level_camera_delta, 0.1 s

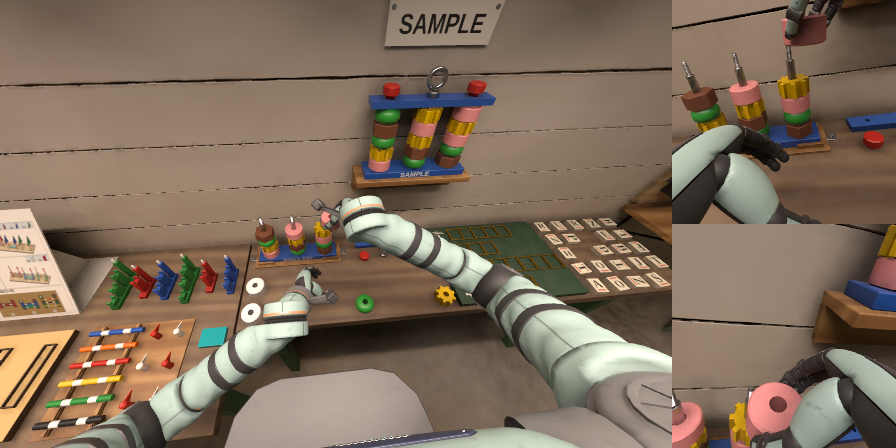R -10 421 403, -52 82 24, 42 0 91, 44, tips 12 10 104, 18 67 105, 3 67 105. L -33 544 279, 51 82 27, 46 0 -89, 61, tips 13 -2 105, 18 -76 105, 3 -76 105. Base. Head -6 46. Camera 634, 0 74 67, 100 0 0

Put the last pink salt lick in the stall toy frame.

R479493530501507500485t503523496i499486498m501490498 L548519485500502500501t500500500i500500500m500500500 B500500500
